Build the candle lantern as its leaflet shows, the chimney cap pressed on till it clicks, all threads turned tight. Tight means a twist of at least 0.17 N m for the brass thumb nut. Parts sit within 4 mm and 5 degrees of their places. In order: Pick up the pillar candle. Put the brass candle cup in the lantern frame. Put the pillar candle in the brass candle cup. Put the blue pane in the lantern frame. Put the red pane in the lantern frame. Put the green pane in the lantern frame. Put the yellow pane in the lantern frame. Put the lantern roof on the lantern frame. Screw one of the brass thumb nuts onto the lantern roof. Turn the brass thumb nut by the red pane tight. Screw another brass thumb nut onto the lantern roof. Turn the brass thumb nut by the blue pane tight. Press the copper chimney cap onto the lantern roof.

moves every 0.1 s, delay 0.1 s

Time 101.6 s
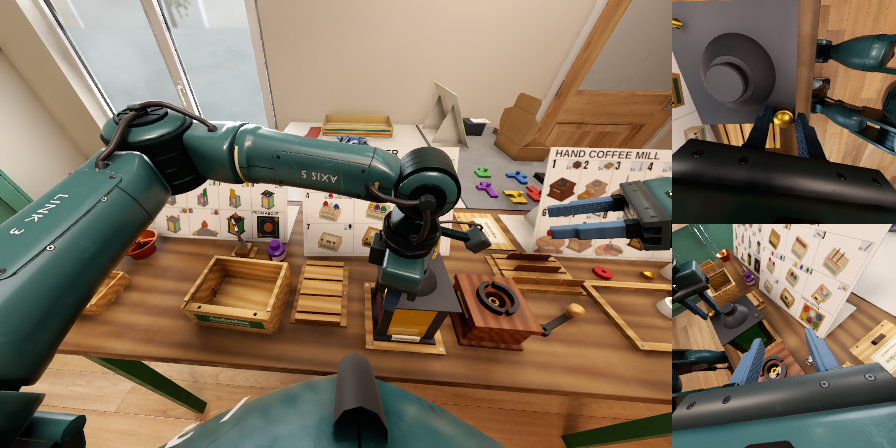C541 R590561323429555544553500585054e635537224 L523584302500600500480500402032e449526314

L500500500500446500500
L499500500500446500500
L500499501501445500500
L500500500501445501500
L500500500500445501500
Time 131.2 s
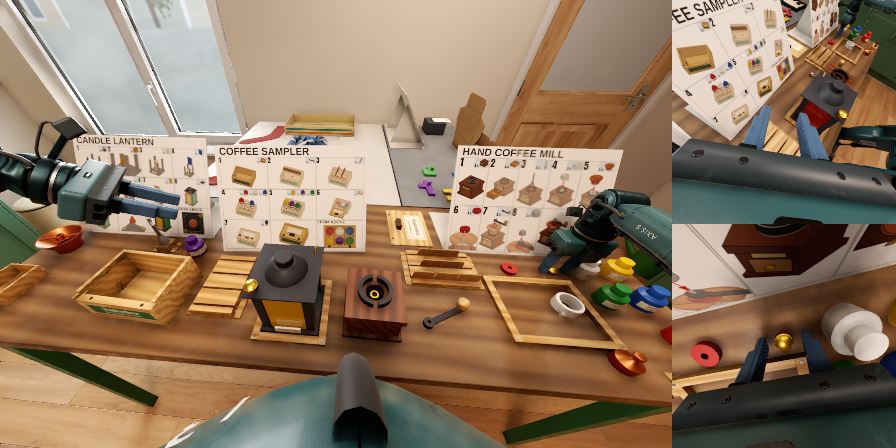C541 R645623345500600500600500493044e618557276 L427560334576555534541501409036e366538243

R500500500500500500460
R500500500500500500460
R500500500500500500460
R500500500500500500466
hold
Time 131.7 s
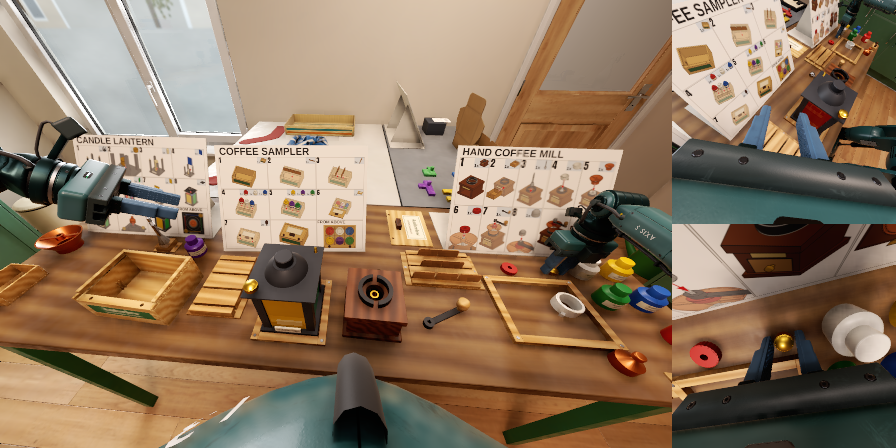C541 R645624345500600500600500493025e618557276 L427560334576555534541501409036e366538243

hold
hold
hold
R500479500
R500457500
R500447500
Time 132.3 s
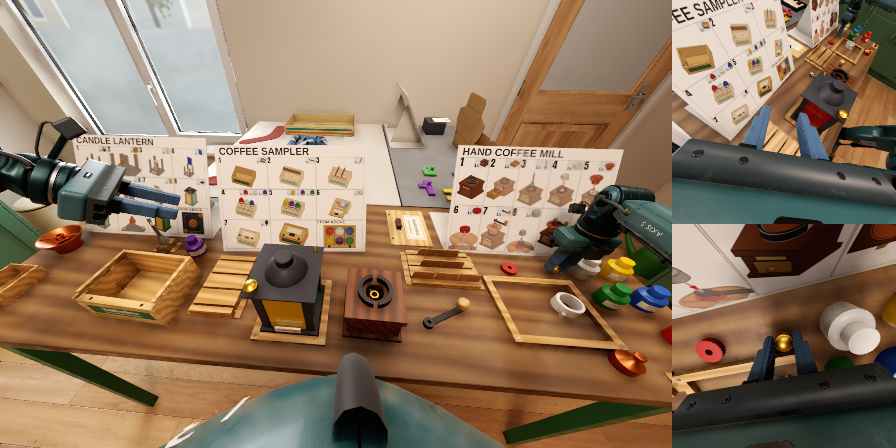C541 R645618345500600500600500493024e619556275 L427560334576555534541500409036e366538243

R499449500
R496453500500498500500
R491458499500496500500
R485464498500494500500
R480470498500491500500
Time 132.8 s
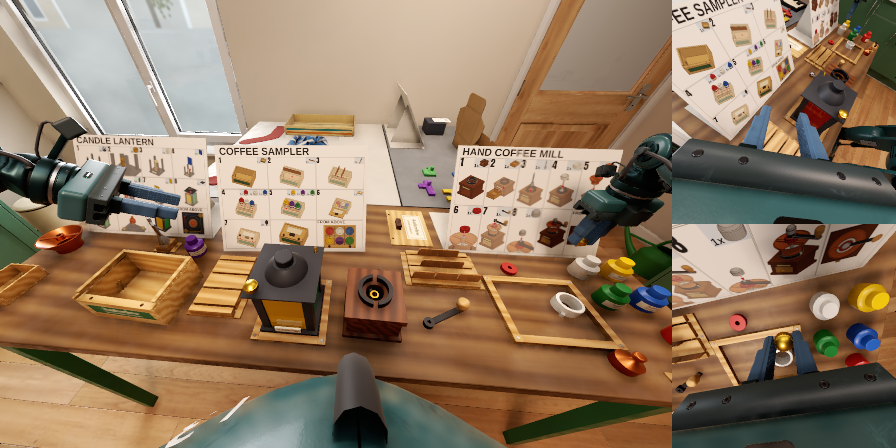C541 R643593345500600501600500497024e622547273 L427560334576555534541501409036e366538243

R474478497500488500500
R467483497499486501500
R462489497499484501500
R458493497500482500500
R456495496500481500500
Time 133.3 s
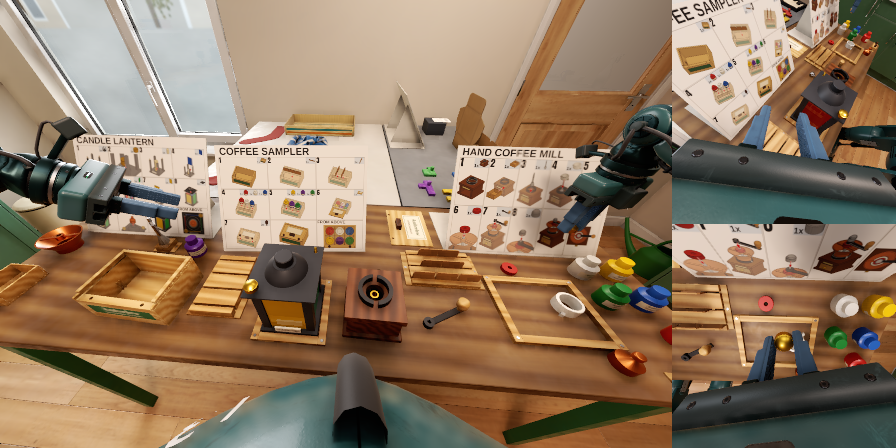C541 R626583343500600500598500522024e625544270 L427560334576555534541501409036e366538243

R456495496500481501500
R455496496499480501500
R456496496499481500500
R456496496500481500500
R456495496500481501500
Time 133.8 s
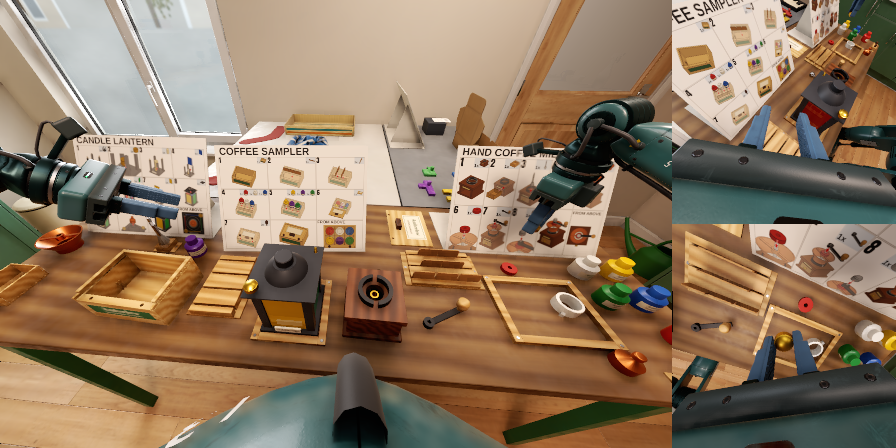C541 R603581341501600500584499555024e624545271 L427560334576555534541501409036e366538243

R456495496500481501500
R457495496500481500500e493494511
R456496496500481500500e491489514
R456495496500481500500e488491517
R456495496500481501500e488490516
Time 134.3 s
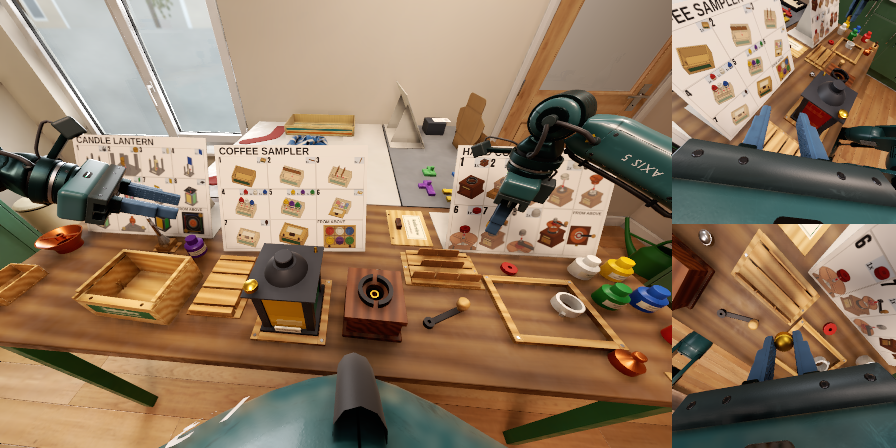C541 R579578338501600500559499581024e620543277 L427560334576555534541501409036e366538243

R456495496500481501500e486490518
R456495496500481500500
R456496496500481500500e481491519
R455495496500481500500e480488519
R456495496500481500500e478489519
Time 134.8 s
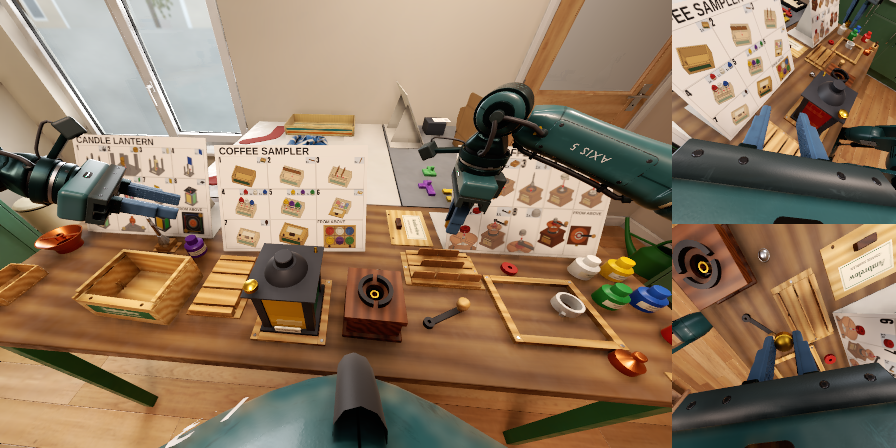C541 R556576336500600500527500596024e612538286 L427560334576555534541500409036e366538243

R456495496500481501500
R456496496500481501500
R456495496500481500500
R456495496500480500500e470486517
R456495496500481500500e469483515
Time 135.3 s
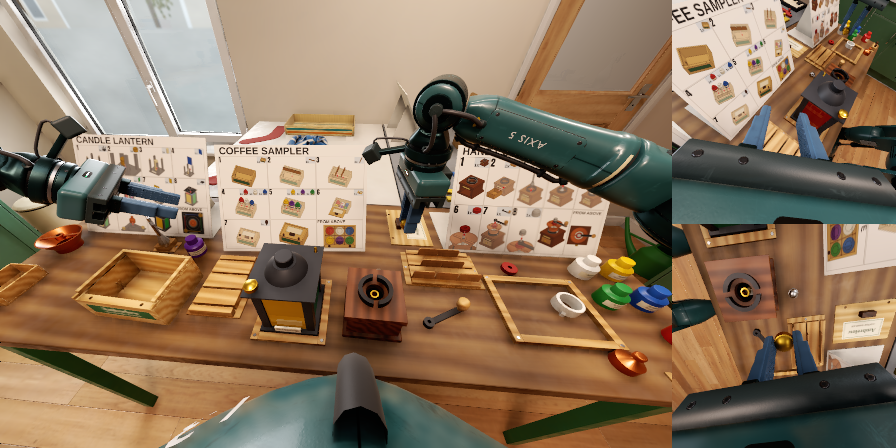C541 R532573334500600500492500600024e598535297 L427560334576555534541501409036e366538243

R456495496500481500500
R456496495500481501500
R456495495500481501500
R456495496500481500500
R456495496500481500500
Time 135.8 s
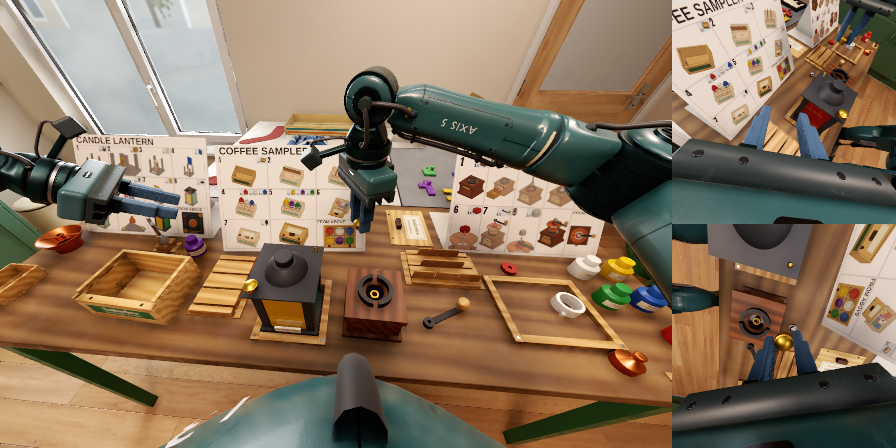C541 R509571331500600500457500590024e580529304 L427560334576555534541501409036e366538243

R456496496500481501500
R459496496501482501500
R474497497501489500500
R491498499500496500500
hold
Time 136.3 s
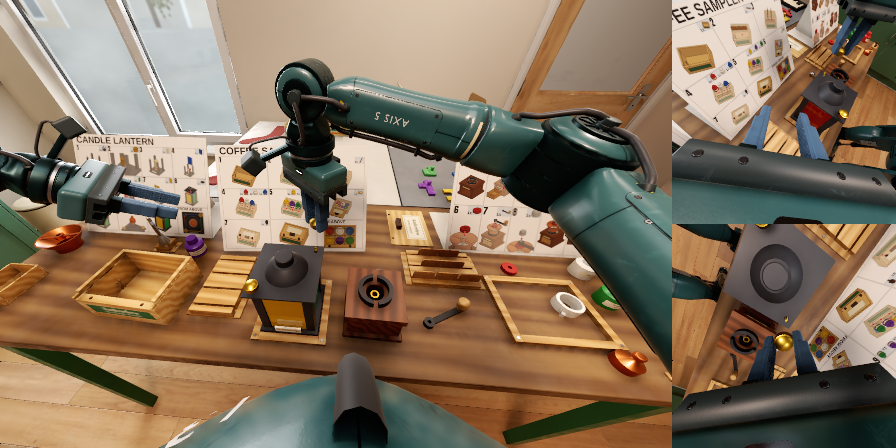C541 R490569329500600500434500575024e561528307 L427560334576555534541501409036e366538243

hold
hold
hold
B501501500
B502505499
B503508499
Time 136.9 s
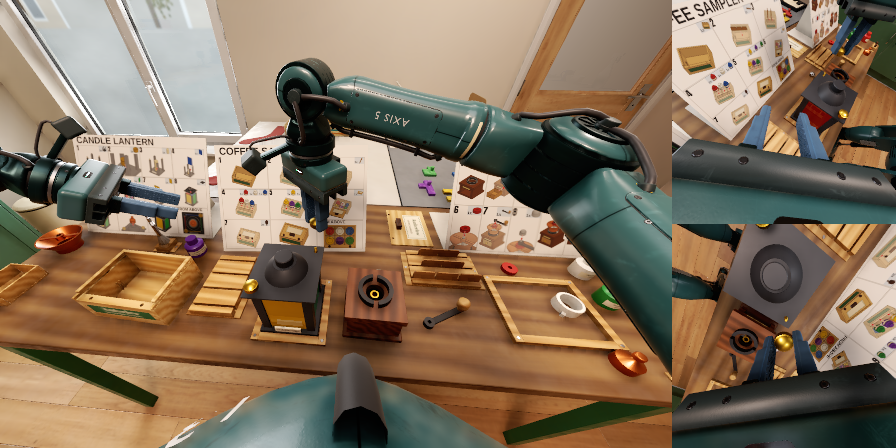C541 R490569329500600500434500575024e561528307 L427560334576555534541501409036e366538243

hold
hold
hold
hold
hold
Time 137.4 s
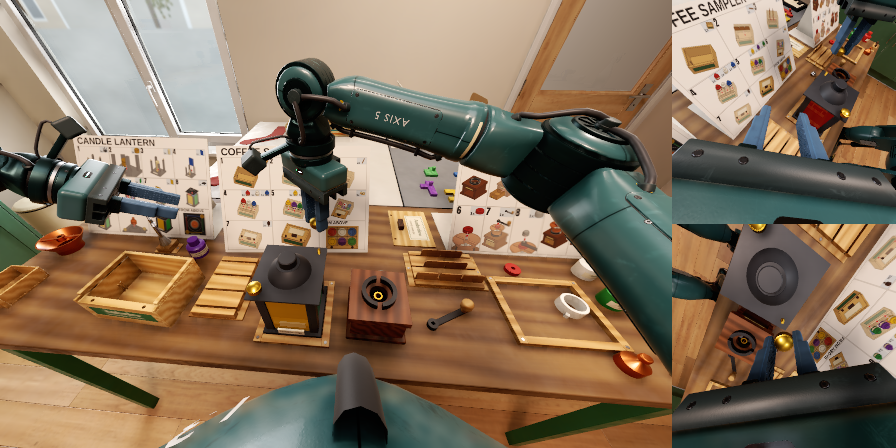C541 R490569329500600500434500575024e561528307 L426560334576555534541501409036e366538243

R502518501
R506533502
R505527502
hold
hold
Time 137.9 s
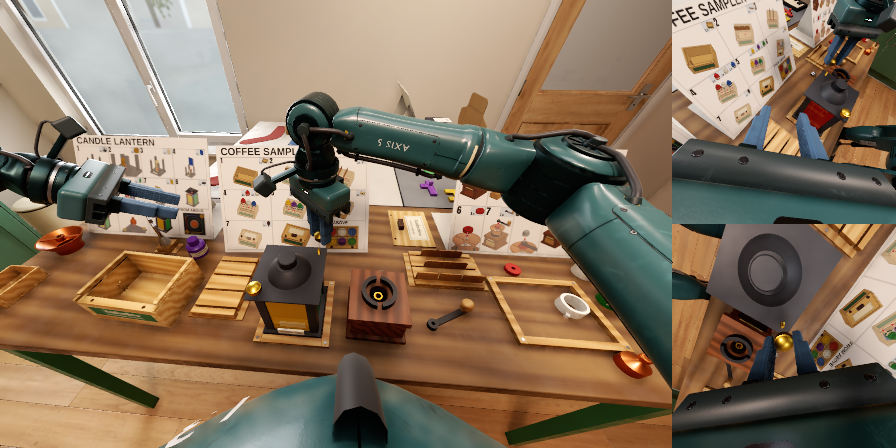C541 R492578330500600500434500575024e563532307 L427560334576555534541500409036e366538243

R500500499
hold
hold
R498502499
R496505497
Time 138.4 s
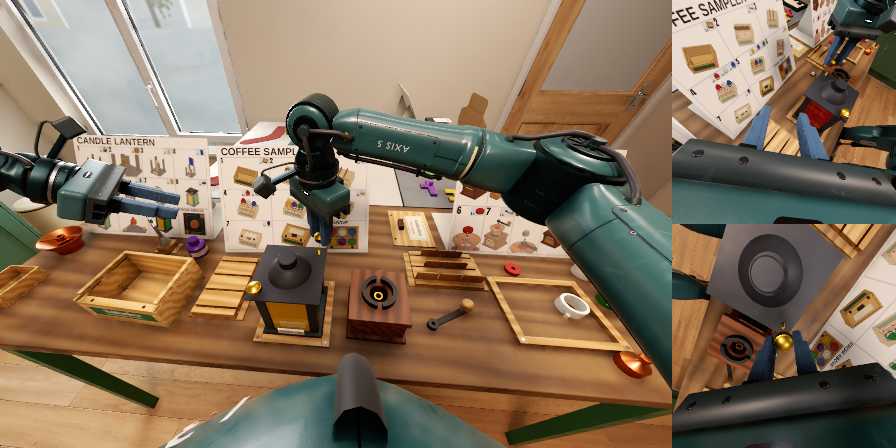C541 R492578330500600500434500575024e563533308 L427560334576555534541501409036e366538243

R497509497
R498511498
R499512499
R500510500
R500506500
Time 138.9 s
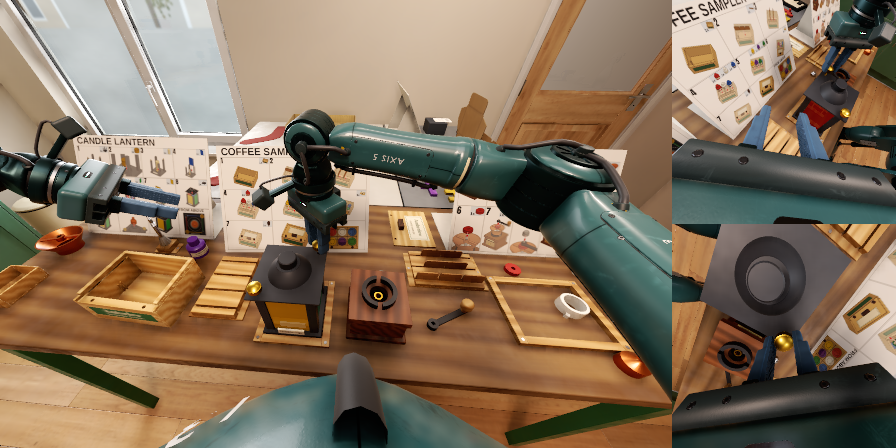C541 R491584329500600500434500575024e563535308 L427560334576555534541501409036e366538243

hold
hold
R500499500
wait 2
R500503500
R500505500500504500500
R500504500500521500500
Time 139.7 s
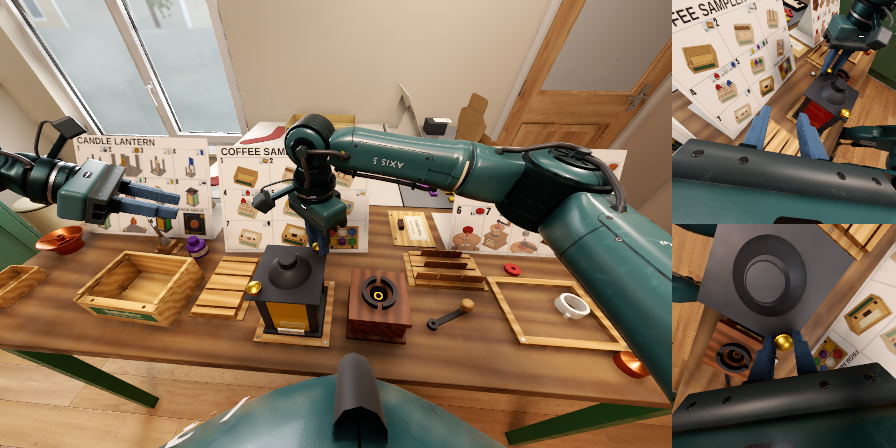C541 R491585329500600500434500575024e563536308 L427560334576555534541501409036e366538243

R500501500500540500500
R500501500500549500500
R500501500500551500500
R500501500500551500500
R500501500500551500500
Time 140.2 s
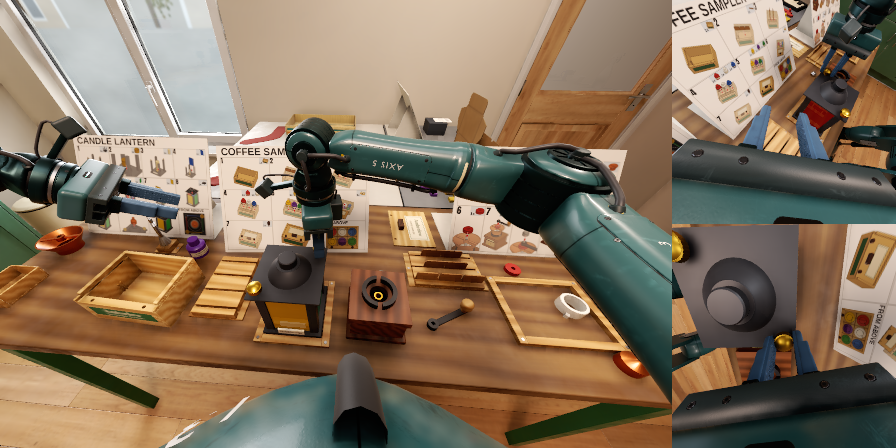C541 R491586329500600500496500600024e563536308 L427560334576555534541501409036e366538243

R500501500499551500500
R500501500499551500500
R500501500500552500500
R500501500500551500500
R500501500499551500500
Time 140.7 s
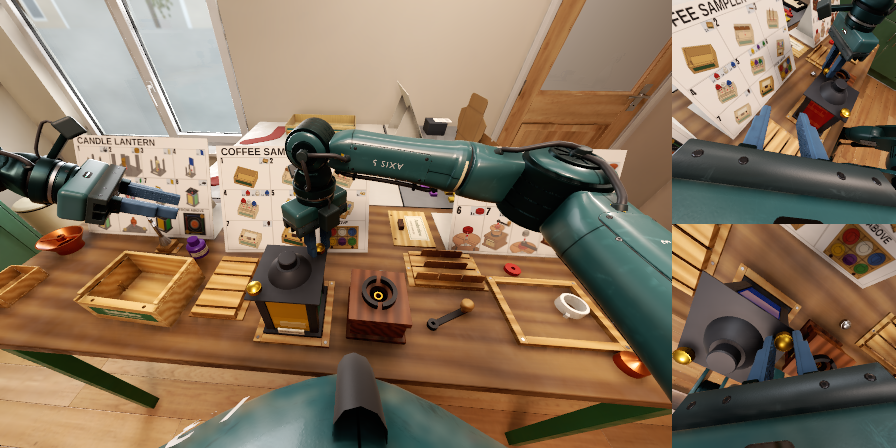C541 R491586329500600500578500562024e563535308 L427560334576555534541501409036e366538243

R500501500499551500500
R500501500499552500500
R500501500500552500500
R500500500500552500500
R500500500499551500500
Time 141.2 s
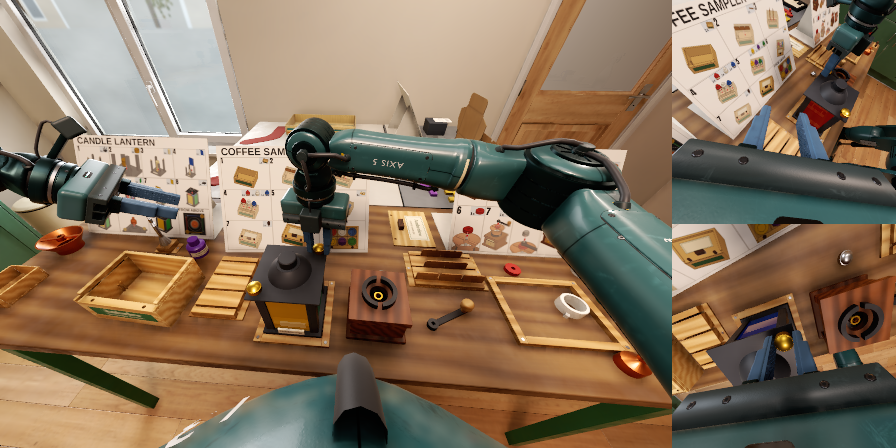C541 R491586329500600500596500473024e563534308 L427560334576555534541501409036e366538243

R500500500499551500500
R499500500500551500500
R499500500500552500500
R500500500500548500500
R500500500500530500500
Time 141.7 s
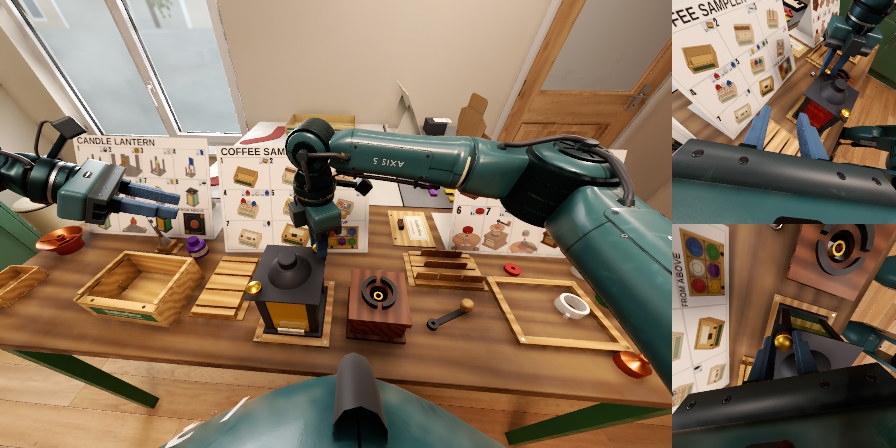C541 R491586329500600500534500406024e563533308 L427560334576555534541501409036e366538243

R500500500499512500500
hold
hold
R499500500500500500510
R499500500500500500508
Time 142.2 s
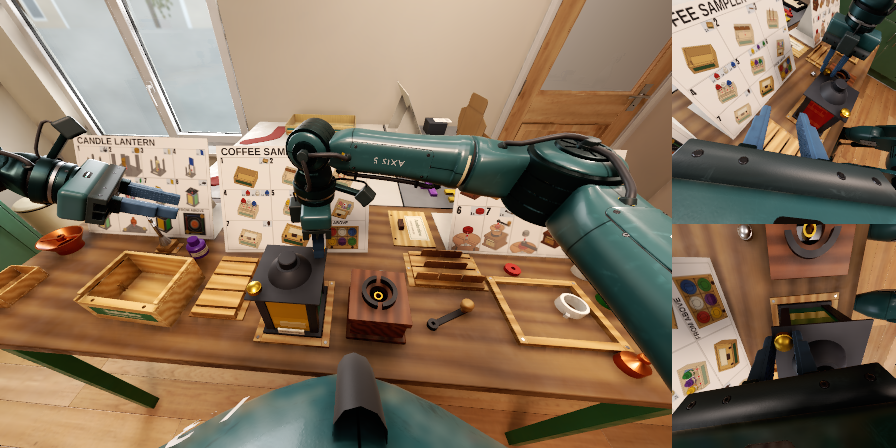C541 R491586329500600500508500400024e563533308 L427560334576555534541501409036e366538243

hold
hold
R500500500500496500500
R500500500500477500500
R500500500500457500500
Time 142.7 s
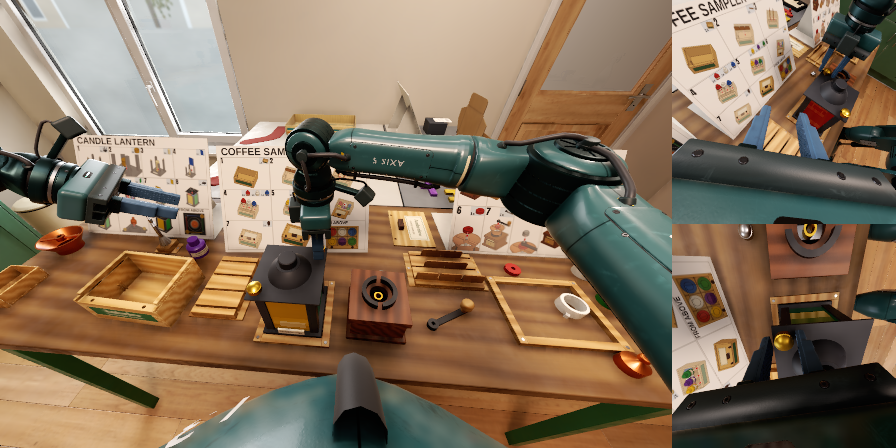C541 R491586329500600500510500400032e563533308 L427560334576555534541501409036e366538243

R501500500500447500500
R501500500500445500500
R500501500500444500500
R500501500500445500500
R500500500500445500500
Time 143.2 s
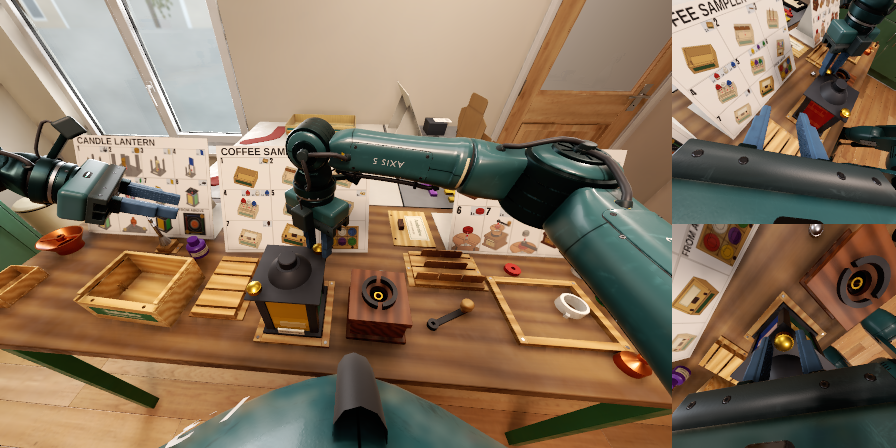C541 R491586329500600499585500447032e563534308 L427560334576555534541501409036e366538243

R500500500501445501500
R500500500501445501500
R500500500500445500500
R500500500500444500500
R500500500500444500500
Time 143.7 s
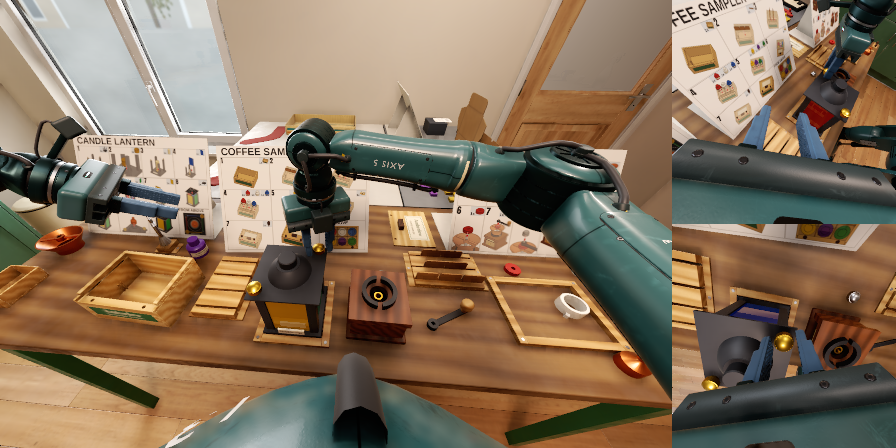C541 R491586329500600499590500543032e563535308 L427560334576555534541501409036e366538243

R500500500500445500500
R500500500500445500500
R500500500501445500500
R500500500501445500500
R500500500500445500500
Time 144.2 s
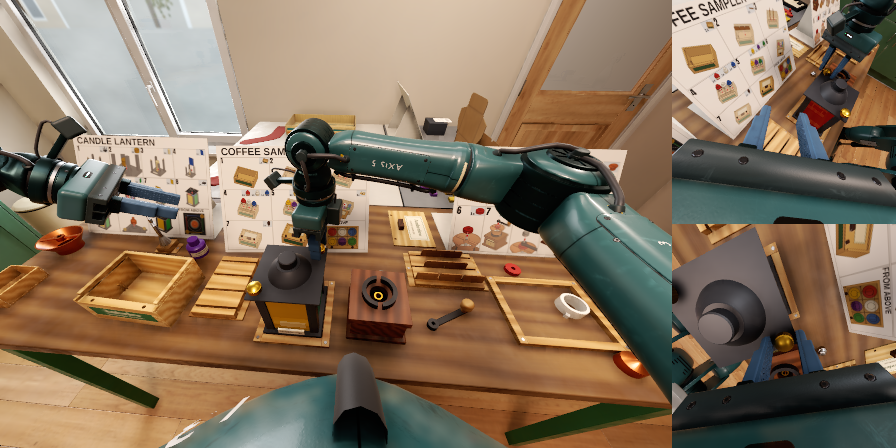C541 R491586329500600500510500599032e563536308 L427560334576555534541501409036e366538243

R500500500500445500500
R500500500500444500500
R500500500500445500500
R500500500500444500500
R500500500500444500500
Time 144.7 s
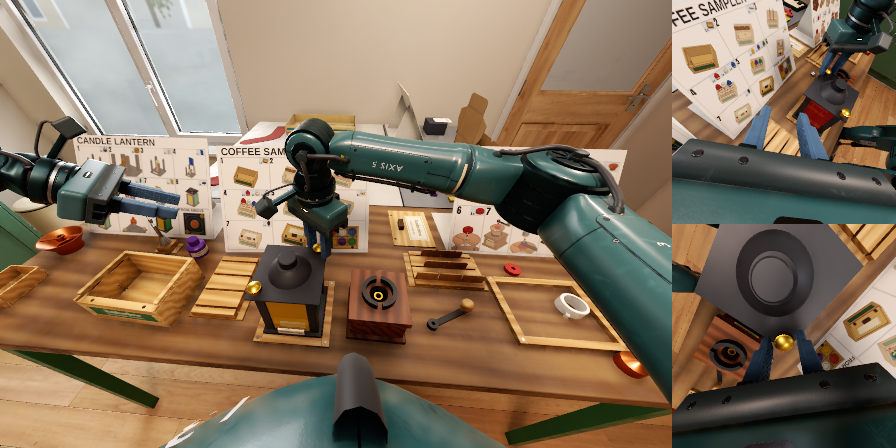C541 R491586329500600500421500561032e563536308 L427560334576555534541501409036e366538243

R500500500500445500500
R500500500500446500500
R500500500500445500500
R500500500500445500500
R500500500500444500500
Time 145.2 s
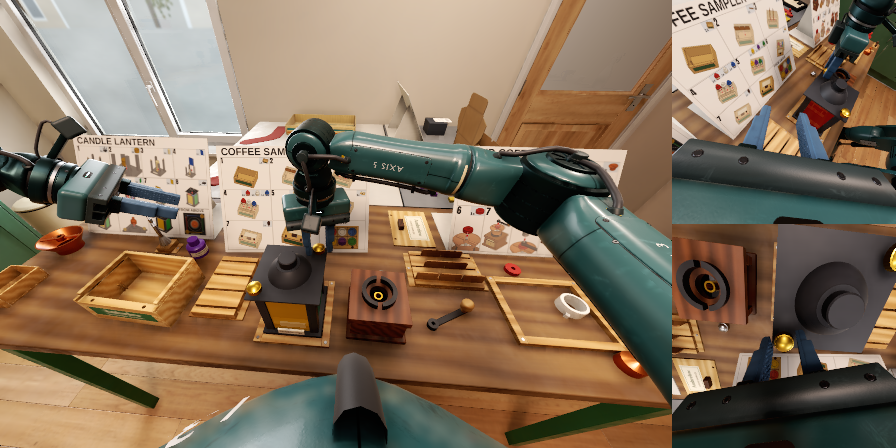C541 R491586329500600500406500465032e563537308 L427560334576555534541501409036e366538243

R500500500500449500500
R500500500500467500500
R500501500
hold
hold
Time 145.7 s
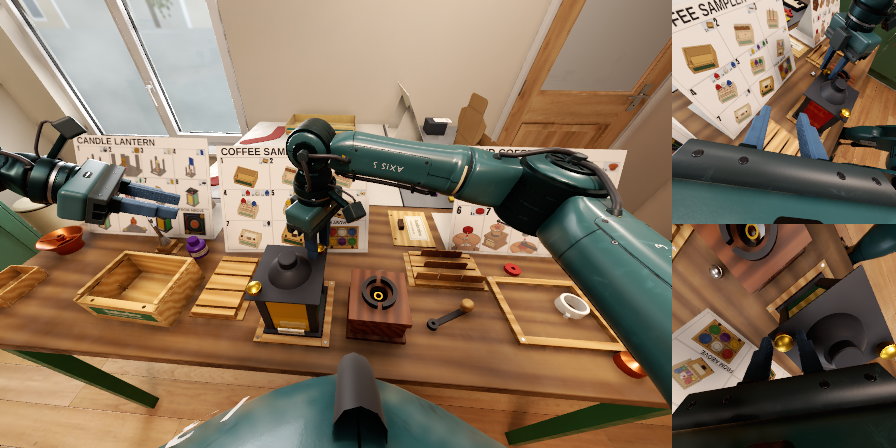C541 R491586329499600500451499413032e563537308 L427560334576555534541501409036e366538243

R500500500500500500468
hold
hold
hold
hold
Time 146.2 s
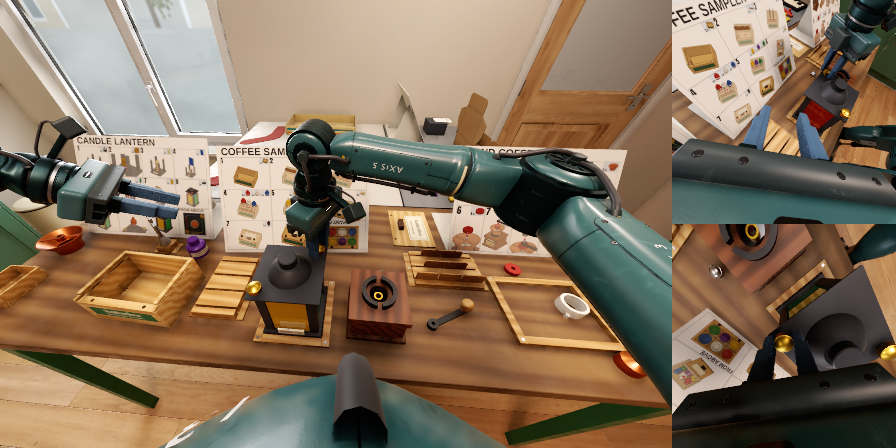C541 R491586329500600500451499413024e563537308 L427560334576555534541501409036e366538243

hold
R500500500500523500500
R500500500500545500500
R500500500500554500500
R500500500500555500500
R500500500500556500500
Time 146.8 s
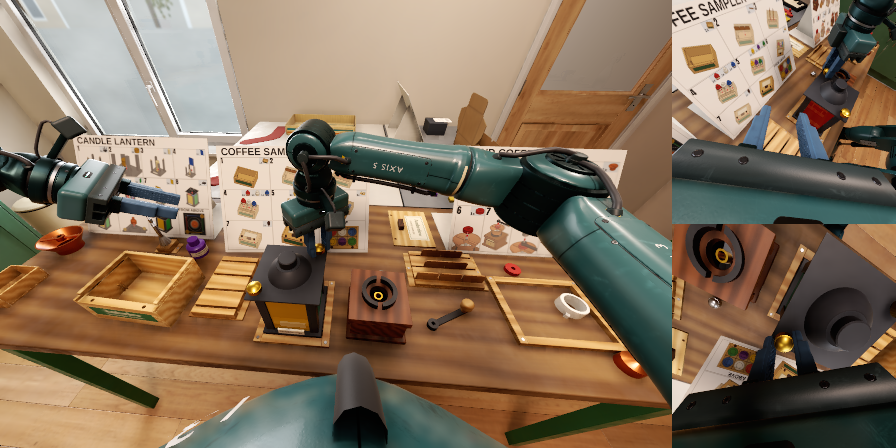C541 R491586329500600500414500449023e563537308 L427560334576555534541501409036e366538243

R500500500500556500500
R500500500499555500500
R500499500499555500500
R500499500500555500500
R500499500500556500500
